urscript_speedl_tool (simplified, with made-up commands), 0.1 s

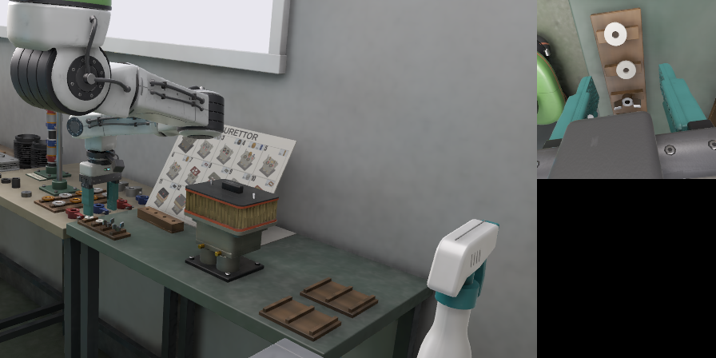R -398 452 1362, 0 100 0, 58 0 82, 64. Base. Camera 1306, 2 24 97, 100 -8 0

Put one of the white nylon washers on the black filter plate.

speedl(in_tool([-0.003, -0.009, 0.060, 0.00, 0.00, 0.00]), a=5)
rq_move(175)
set_base([0.000, 0.000, 0.00])
